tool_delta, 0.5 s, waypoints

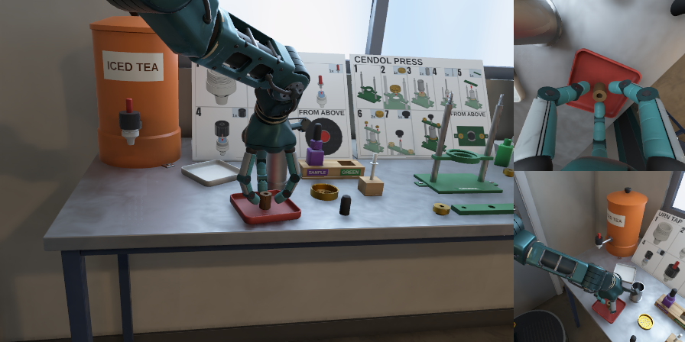R 33 300 717, 1 100 3, 20 3 -98, 34, tips 0 -26 152, 22 13 152, -22 13 152. Base. Camera 334, 2 34 94, 100 -5 0

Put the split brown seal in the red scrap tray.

R484514397500499500534t500484500i515509500m485509500 B500500500
